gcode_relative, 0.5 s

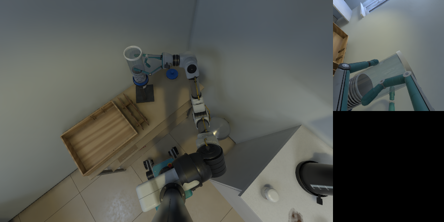R 653 -87 1175, 38 93 1, 79 -33 52, 84, tips 0 -38 200, -38 -22 122, -49 41 201. Base. Camera 112 -30 1778, 33 -14 -93, -41 -91 0

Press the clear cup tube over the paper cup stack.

G91 G1 X0.6 Y0.8 Z-57.9 A0.0 B0.0 C0.0 S69.1
